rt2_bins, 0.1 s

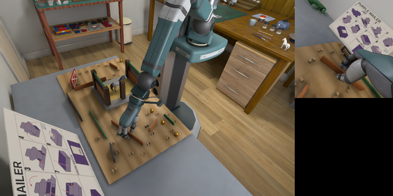R 286 -589 30, 6 -6 -100, 29 -95 8, 17, tips 15 31 124, 24 62 125, 6 63 125. Base. Camera 651 -785 653, -56 43 -70, 56 83 6

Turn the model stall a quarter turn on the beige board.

0 128 128 138 128 128 128 209 128 128 128 128 128 128 128 128 128 128 128 128
